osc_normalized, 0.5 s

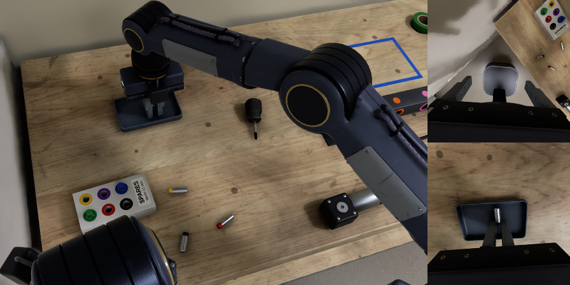R 666 -343 867, 0 0 -100, -67 -74 0, 10. L 442 57 1081, 0 0 -100, 0 -100 0, 110. Camera 373 96 1579, 18 -51 -84, -89 -45 9

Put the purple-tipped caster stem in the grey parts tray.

[0.005, 0.000, -0.004, 0.000, 0.000, 0.000, 0.57, 0.000, 0.000, 0.000, 0.000, 0.000, 0.000, -1.00]
